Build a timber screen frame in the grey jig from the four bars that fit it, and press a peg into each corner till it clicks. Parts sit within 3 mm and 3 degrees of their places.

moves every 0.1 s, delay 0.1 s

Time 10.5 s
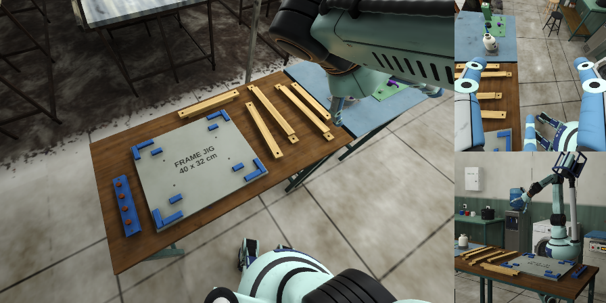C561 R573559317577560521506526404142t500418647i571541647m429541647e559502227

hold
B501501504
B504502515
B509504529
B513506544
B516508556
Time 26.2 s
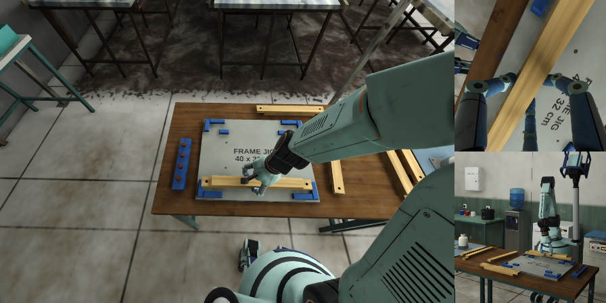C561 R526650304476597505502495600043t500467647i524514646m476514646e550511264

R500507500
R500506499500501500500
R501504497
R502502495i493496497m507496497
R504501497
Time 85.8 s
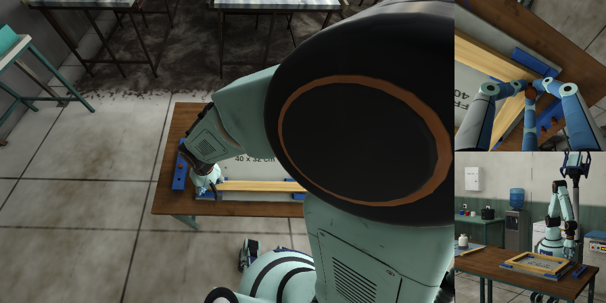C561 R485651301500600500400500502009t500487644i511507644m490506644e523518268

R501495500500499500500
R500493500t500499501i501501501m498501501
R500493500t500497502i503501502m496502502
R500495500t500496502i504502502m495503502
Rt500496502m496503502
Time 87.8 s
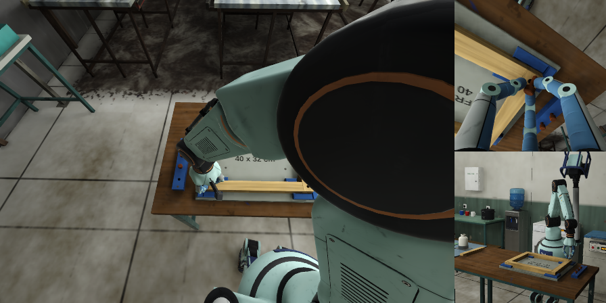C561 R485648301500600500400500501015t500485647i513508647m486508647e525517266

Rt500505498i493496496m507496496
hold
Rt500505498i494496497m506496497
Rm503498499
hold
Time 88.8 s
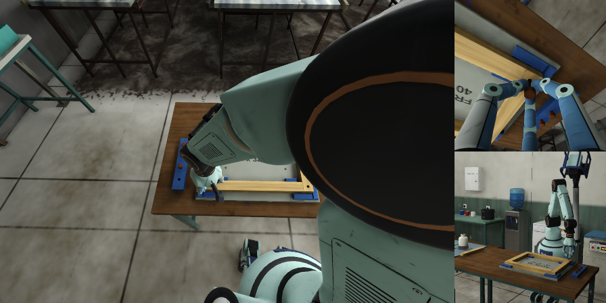C561 R485649301496600505400496501006t500488645i509505645m490505645e526516265

R500501500
R500502500
R500503500
R500503500
R500503500
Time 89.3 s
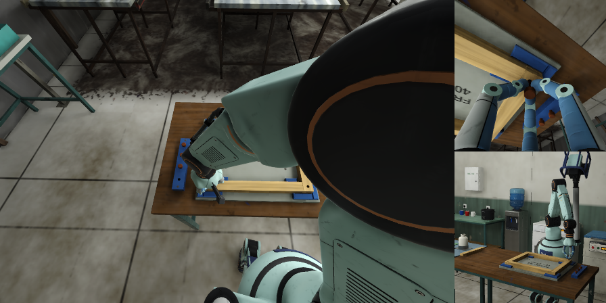C561 R485650301495600507400495501006t500488645i509505645m490505645e526516265

R500503500
R500503500
R500503500
hold
Ri498498499
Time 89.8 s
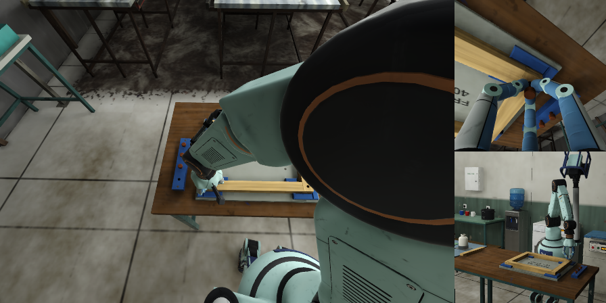C561 R485651301495600507400495501006t500488645i509505645m491505645e525516266

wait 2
Rt500502499
Rt500501500i499500500m501500500
Rt500498500i501501500m499501500
Rt500497500i502501500m498501500
Rm498501500
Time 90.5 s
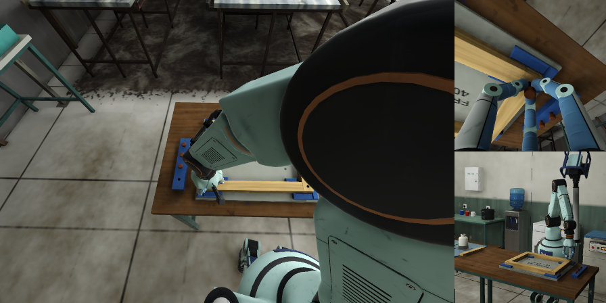C561 R485651301495600507400495501007t500487646i509506645m490506645e525516266

Ri502501500
Rt500495501i506503501m495503501
Ri506504501m495503501
Rt500495501i505503501m495503501
Ri503502501
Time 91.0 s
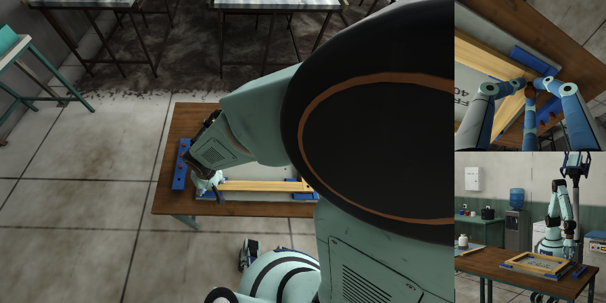C561 R485651301495600507400495501018t500483646i514508646m486509645e525516266

Rt500493501i504502501m495502501
Rt500492501i504502500
R500500500t500493501
Rt500494501m499501500
Rt500495501i502501500m498501500
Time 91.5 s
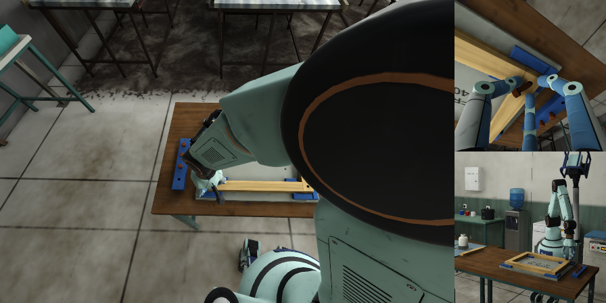C561 R485651301495600507400495501030t500476646i520511646m480511647e525516266

R501500500
Rm499501500
R500500500
hold
Rt500499500
hold
R500499500t500501500
R500495500
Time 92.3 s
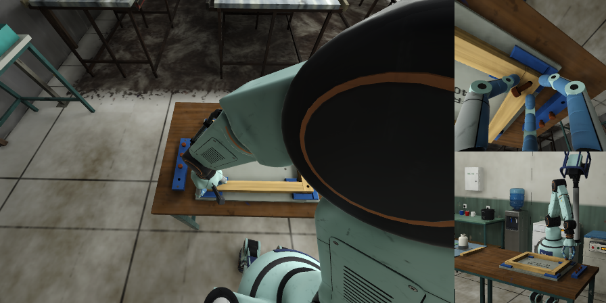C561 R485651301495600507400495501035t500472647i521512647m479512647e526516265

R500491500t500502500
R500485500t500502500
R500482500500501500500t500502499i498499499m502499499
R502483500499503500500t500502500i499500500m501500500
R503486501497506499500
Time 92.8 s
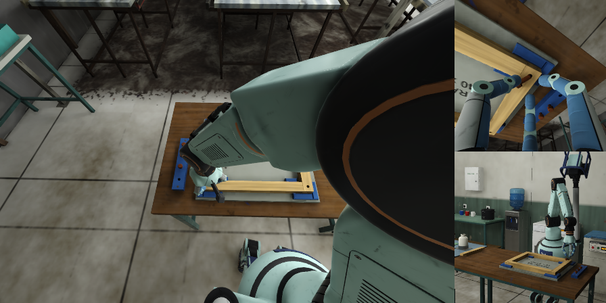C561 R485644301495600507400495502033t500475646i521512646m479512646e529513262

R505486502495511498500m499500500
R507488502494514498500
R509493501494516497500
R508498501493516497500
R507500501493517497500
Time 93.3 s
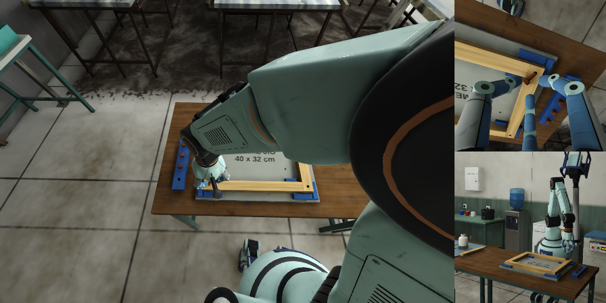C561 R489638301499600498403500525032t500476647i521512646m479512646e532512261

R507501501493517497500
R507501499493516497500
R506500499493516497500
R505500500493516497500
R504500499492516497500
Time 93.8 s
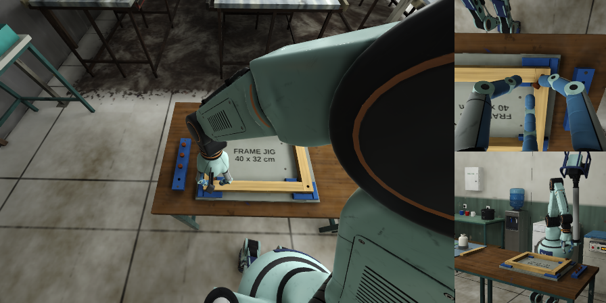C561 R492638300502599485416510553032t500476647i521512646m479512646e532514264

R504500499492516497500
R504500499493516497500
R503501499493516497500
R502501499492516498500
R502501499491516498500
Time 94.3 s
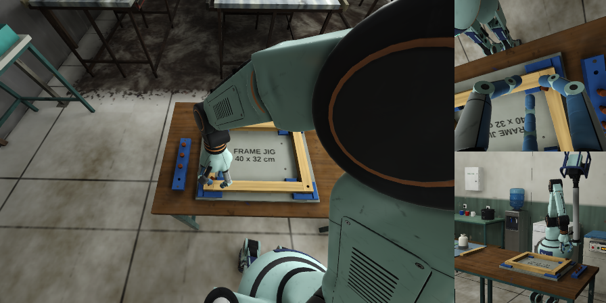C561 R494638299500596471436523574032t500476647i521512646m479512646e531516269

R501500500492516497500
R501500500492516497500
R500500500491516497500
R500501500491515497500
R499501500491515497500
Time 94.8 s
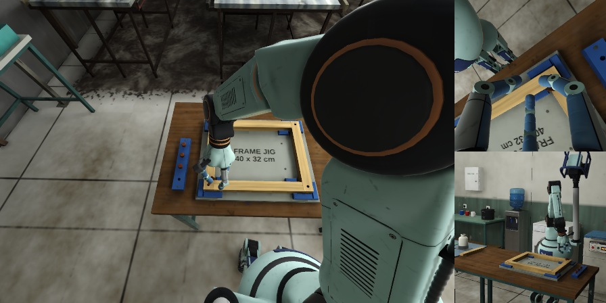C561 R494638299494590457462538584032t500476647i521512646m479512646e532520274

R498500501491515498500
R498501501490515498500
R498501502490515498500
R498502502490515498500
R498502503490515498500
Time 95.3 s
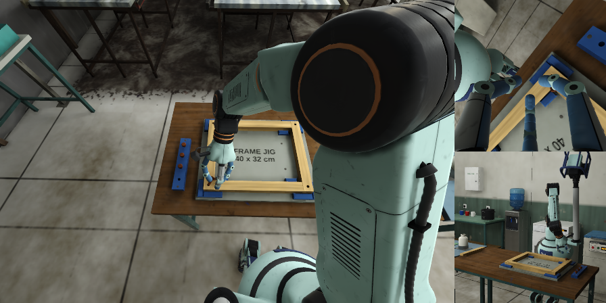C561 R493638299484582444488554583032t500476647i521512646m479512646e532524280

R497503504490515498500
R497504505489514498500
R497506505489514498500
R497508506489514498500
R497509506489514499500
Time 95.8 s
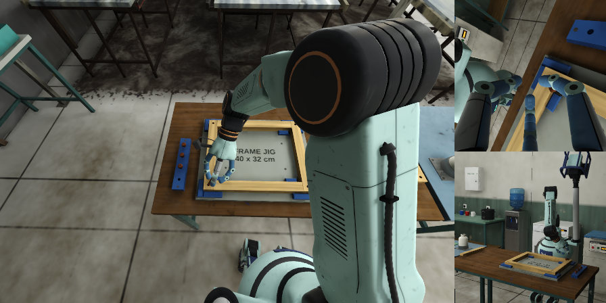C561 R491640301470570435512570571032t500476647i521512646m479512646e533530288

R497509507489514499500
R497509508489513499500
R497507509489512499500
R498505507491510499500
R499503505494507500500
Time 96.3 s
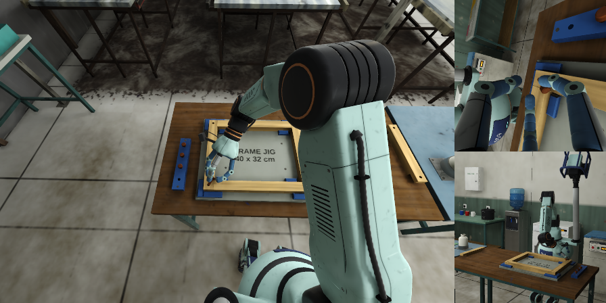C561 R489644305456558431529582550032t500476647i521512646m479512646e535540296

R499501503496504500500
hold
hold
hold
R500504499500499501500
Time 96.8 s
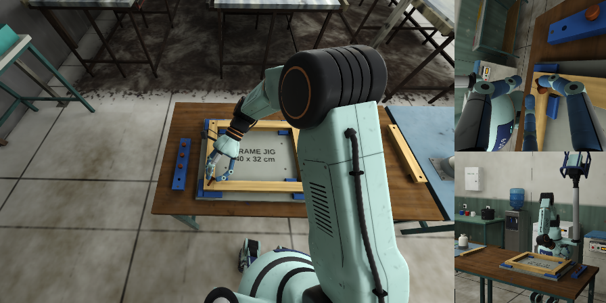C561 R489644306453554431531584544032t500476647i521512646m479512646e536542299

R500508498500498501500
R500511499500499501500
R500511499
R500509500
R500506500
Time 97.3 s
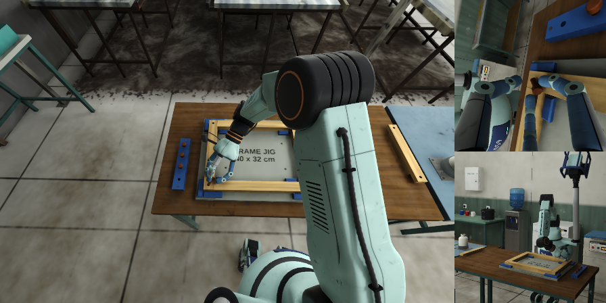C561 R489649306453553430529585545032t500476647i521512646m479512646e535545300

hold
hold
Rt500504500i497500501m504500501
hold
R500501499500499500500t500501499i499501500m502501500
Rt500504498i494498498m505499498
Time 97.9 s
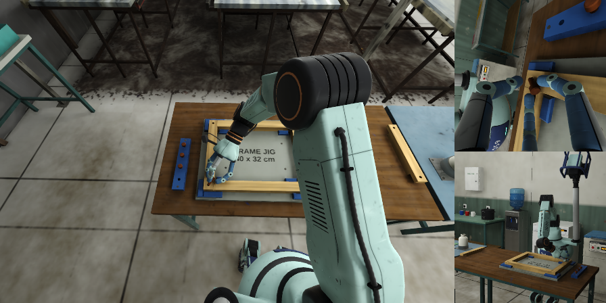C561 R489650306453554430529584545026t500479647i519509647m481509646e535546301

Rt500501500i498501500m502501500
Rt500503501i496499501m503500501
Rt500503501m502500501
Rt500501499i497499498m502500499
Rt500503497i493497495m506497496
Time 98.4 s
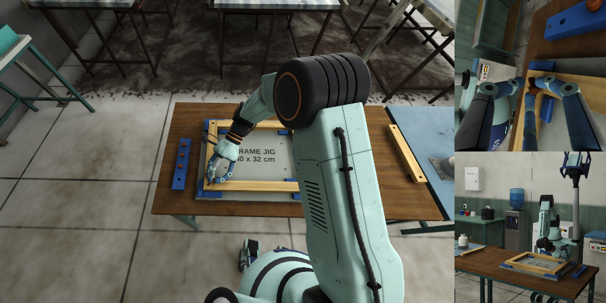C561 R489650306453554430529584545020t500482647i516508647m484508647e535546301

Rt500501500i499500499m502500500
Ri499501501m502500501
hold
Ri498501501m503500501
hold
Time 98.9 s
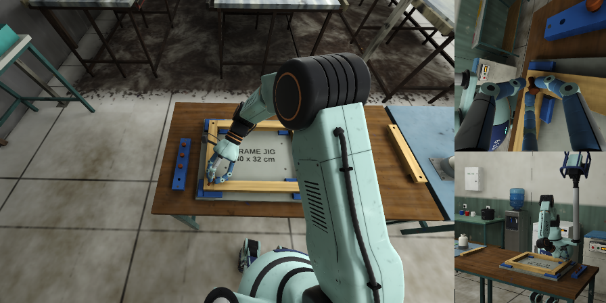C561 R489650306453554430529584545018t500484646i516508647m484508647e535546301

Rm503501500
R499498500m504501499
R499495500i497500499
R500492500
R500489500m503500498
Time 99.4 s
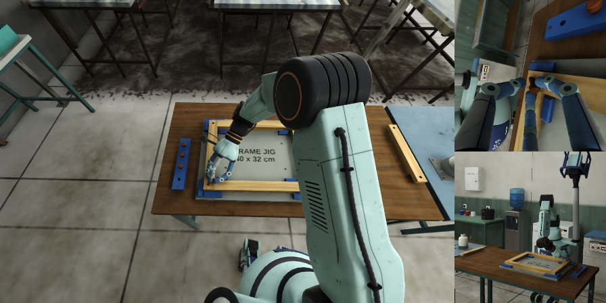C561 R489649306453554430529584545018t500484646i516509648m485509648e535546301

R500486500i496500498
R500484500
R501484497500499498500i496499498m504499498
R501486494500498495500i496499498
R502491490501497490500i495499498
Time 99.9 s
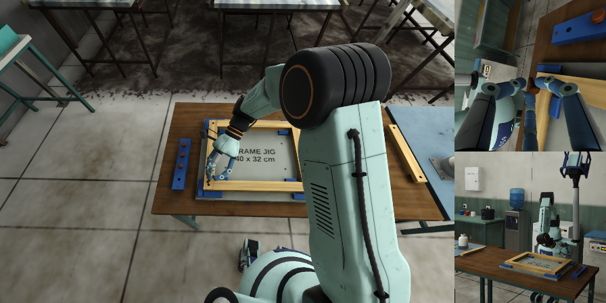C561 R489641305454554430530584545018t500484646i515509647m485509647e536540297

R503496486502495487500m504499498
R504498484503494485500
R505499485503494484500
R506499487504495484500
R506499488506495484500
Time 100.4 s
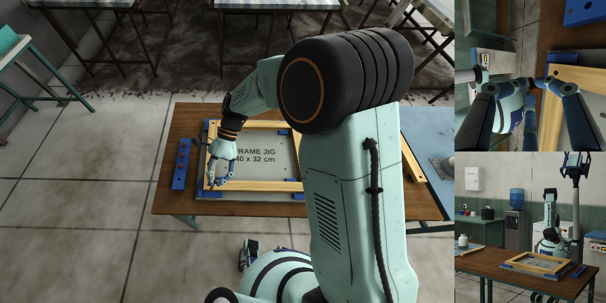C561 R491639298475566429545573552018t500484646i515508647m485508646e532533290

R505499490507494485500i494499498m505499498
R506499491508494485500
R505499494509495486500
R505499495510495487500m505499499
R505500497512495488500
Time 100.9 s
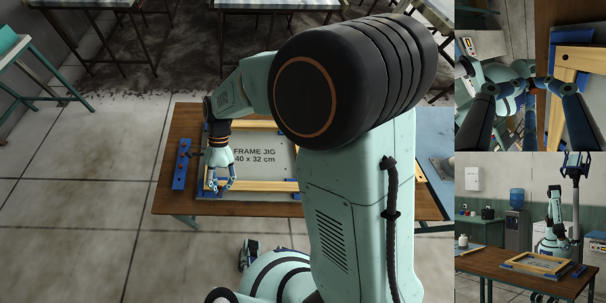C561 R495639293501578438557551565017t500484646i515508647m485508646e527527282

R504500498513496488500
R502499499513496489500i494499498
R501499501514496490500m506499498
R499499502515496492500
R497500503515496494500
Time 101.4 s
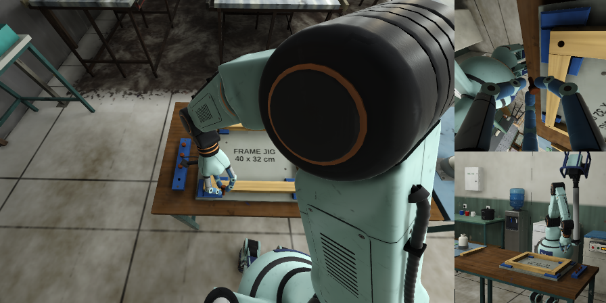C561 R498639293523588459559521578017t500484646i515508647m485508647e524522274

R495500504516495495500
R493500505517495496500
R490502504517496498500m506499497
R488504504517496500500i493500497
R486507504517495501500m507499497
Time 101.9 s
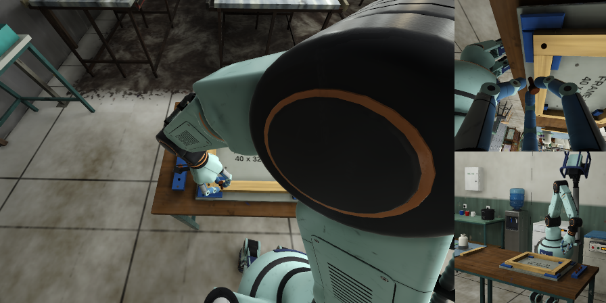C561 R495640296533594489553491584017t500484646i515508647m485508647e521518266

R483508503516495503500
R482507502514495505500
R483505500512496505500
R487503499509497504500i493499498
R492502499505498503500m507500498
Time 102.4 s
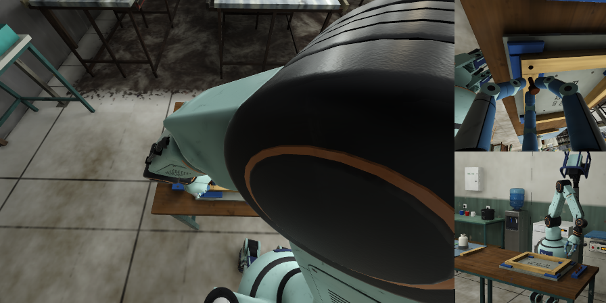C561 R486643299528594518547471583017t500484646i515508646m485508646e517517261

R496500500
R499500500
hold
R500500500501500500500
R500500500
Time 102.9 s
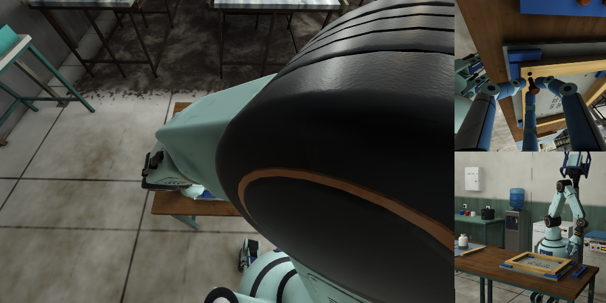C561 R483644299525594522546468583017t500484646i515508647m485509647e516517260

R500500500500500500500m508499497
hold
Ri492499497
hold
R500502500501500500500
R500504501503499500500m508498497
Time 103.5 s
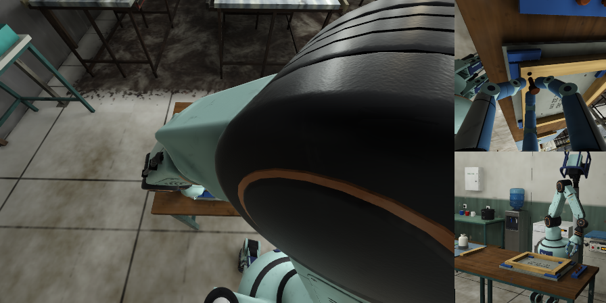C561 R483644299525594523547468582017t500484646i515509647m485509647e516517260

R500505501
R500505500
R500505500
R500504500i492498496
R500504500
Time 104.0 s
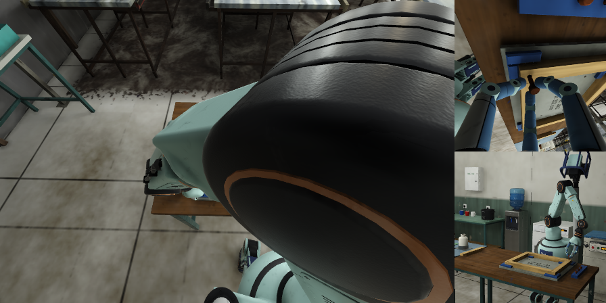C561 R483646299525593525546466582017t500484646i515509647m485508647e515518260

R500504500
hold
Ri492499497
R500500500
Rm509499497
Ri492500497
R500501500
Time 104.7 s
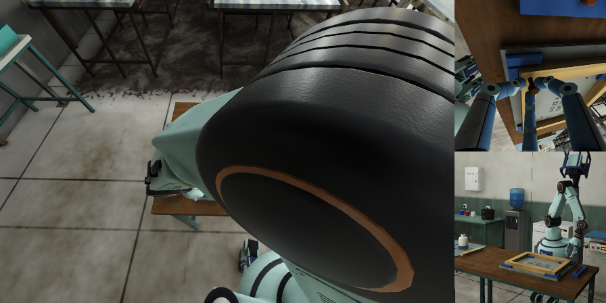C561 R483648299525594525546466582017t500484646i515508646m485508647e514519261

R500502500
R500502500
R500502500m509499496
Ri491500497
hold
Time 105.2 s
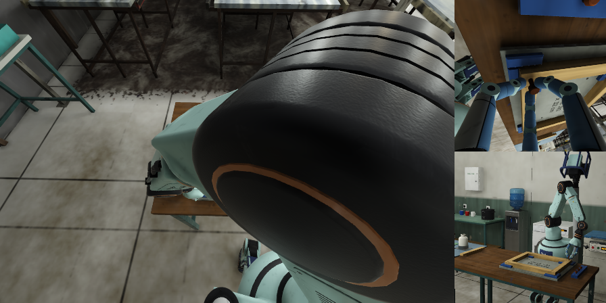C561 R483648299525594525546466582017t500484646i515508646m485508647e513519261

hold
R500501500499500501500
R500502500498501502500m509500497
R501502501495501503500i491499497
R501501502492500505500
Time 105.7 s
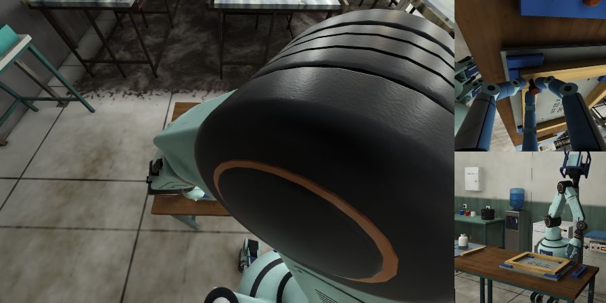C561 R483649299524594524547467582017t500484646i515509647m486508646e514519262

R501501502490501506500
R501502501490501506500m508499497
R501502501490501506500
R501502502491501506500
R501501502494500504500i490498497
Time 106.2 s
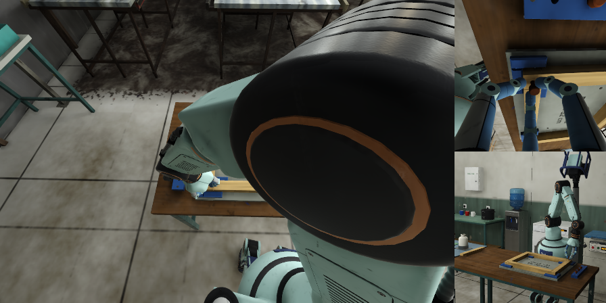C561 R484649299514599508550486585017t500484646i515509647m486509647e519518265

hold
hold
hold
Ri490497496
Rt500496500i494499496m505501497
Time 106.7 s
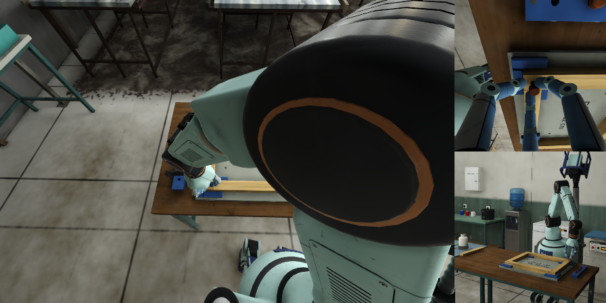C561 R484649300511599503551492586017t500484646i515509647m486509647e520518266

R500501499i495500496m504501497
Rt500493500i498502497m501503497
Ri499502498m500503498
Ri500502498m500503498
Ri501502499m499502499
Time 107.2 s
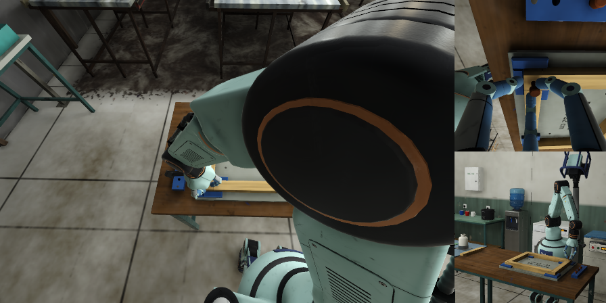C561 R484649299511599503551492586024t500477646i515510645m484511645e520519266

R501499501i502501500m499501500
R502497502499500503500i503501501m498501501
R503495503499500505500i503500502m497500502
R504492504498500506500i503500502m497499502
R503490503498499506500
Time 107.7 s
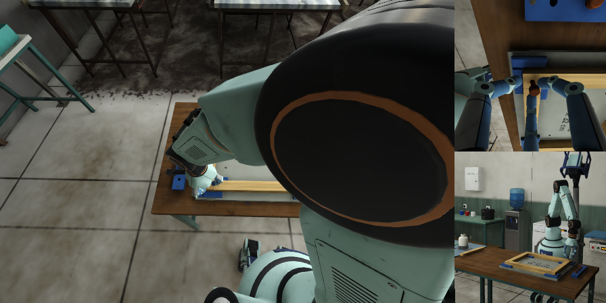C561 R484648300507600502551495586029t500476646i518512645m482513645e522517266

R502488502499499504500i501500501
R502489501
R501493501
hold
R499500500
